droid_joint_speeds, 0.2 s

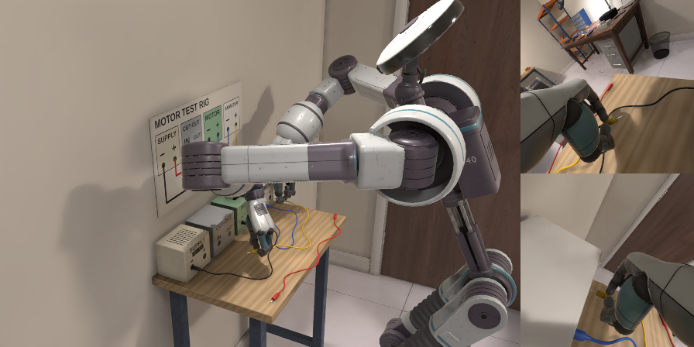R joints 122 40 -129 111 -105 92 -8, 604 -280 34, 1 0 -100, -13 -99 0, 0, tips 24 46 133, 27 71 135, 9 56 79. L joints 115 31 -116 110 -74 93 41, 507 126 58, 0 0 -100, 82 -57 0, 0, tips 24 -44 132, 27 -70 134, 9 -56 79. Torso joints 462. Base. Camera -127 1365 931, 42 -82 -40, -89 -45 0

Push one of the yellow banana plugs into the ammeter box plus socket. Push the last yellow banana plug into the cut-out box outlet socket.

[-0.01, -0.04, 0.03, -0.12, 0.02, -0.01, -0.08, 1.00, 0.000, 0.000, 0.000, 0.000, 0.000, 0.000, 0.000, 0.000, 0.000, 0.00, 0.00, 0.00, -0.01, 0.00, 0.00, 0.00, 1.00, 0.000, 0.000, 0.000, 0.000, 0.000, 0.000, 0.000, 0.000, 0.000, 0.000, 0.000, 0.000, 0.00]
